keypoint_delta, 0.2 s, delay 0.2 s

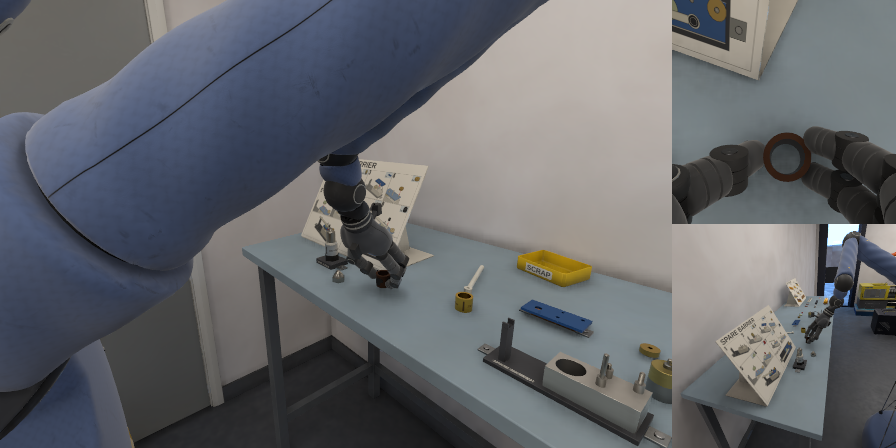R 94 345 750, 31 84 44, 82 0 -57, 26, tips 0 -25 176, 15 24 178, -15 25 178. Base. Camera 389, -1 28 96, 100 3 0

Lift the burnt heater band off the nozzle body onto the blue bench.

R499514500512500492488500509t500502499i500498499m500498499 B500500500
